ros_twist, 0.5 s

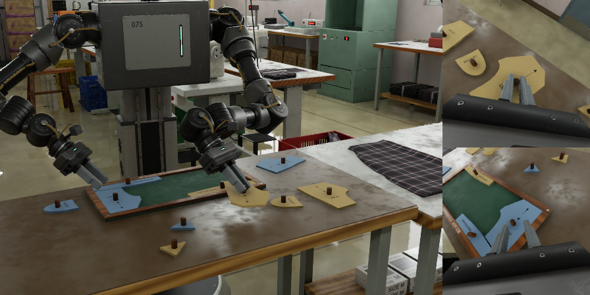R 418 -246 68, 39 64 -66, 85 -52 0, 32. L 623 87 80, 63 40 -67, 54 -84 0, 13. Camera 1723 -382 563, -89 33 -30, 35 94 -1

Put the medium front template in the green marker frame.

right_twist: {linear: {x: -0.021, y: -0.074, z: 0.001}, angular: {x: -0.01, y: 0.03, z: -0.72}}
right_gripper: {position: 0.032}
left_twist: {linear: {x: -0.040, y: 0.006, z: 0.001}, angular: {x: 0.00, y: 0.00, z: -0.70}}
left_gripper: {position: 0.000}
